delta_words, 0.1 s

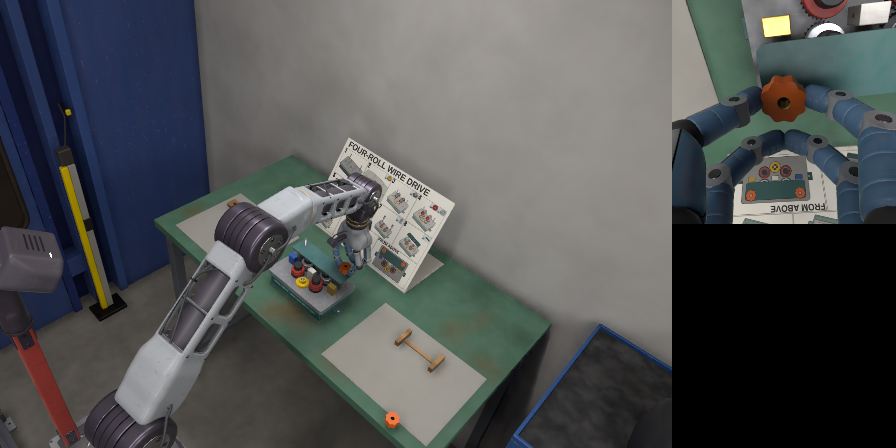R 130 1037 1044, -1 100 1, -66 -1 76, 26, tips 18 -21 146, 18 21 147, -18 6 142, -18 -6 142. Base. Camera 1156, 6 65 76, 100 -9 0

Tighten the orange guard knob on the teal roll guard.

R right 3 near 7 cw 30 close 15t500512496i500482493m500499500r500502499 B500500500
